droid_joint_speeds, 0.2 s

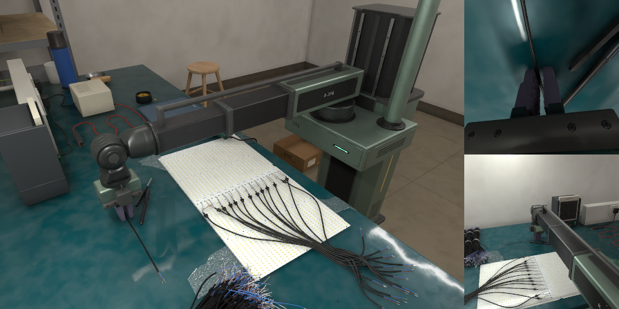R joints 0 190 174 0 -90 88, 813 -5 13, 0 0 -100, -100 -4 0, 9. Torso joints 476. Camera 921 638 575, -47 -69 -55, -82 57 0

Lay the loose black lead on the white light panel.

[0.00, 0.000, 0.000, 0.00, 0.00, 0.00, 1.00, 0.000]
